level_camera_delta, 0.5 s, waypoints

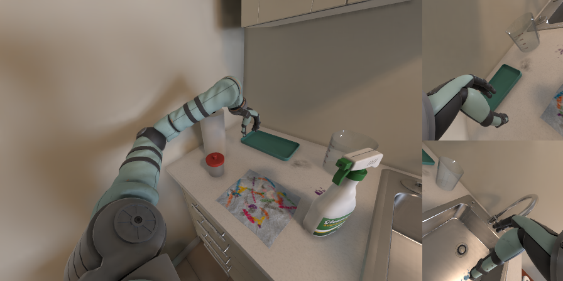R 496 210 -15, 0 100 0, 74 0 67, 81, tips 13 -10 103, 18 89 104, 3 90 105. L 122 291 478, 0 100 0, -81 0 -59, 46, tips 13 -10 104, 18 -68 105, 3 -68 105. Base. Head 48 28. Camera 1373, -6 55 83, 99 11 0

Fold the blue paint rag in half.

R501500501 L501500501500500500501t500500500i500500500m500500500 B453495543 E500500
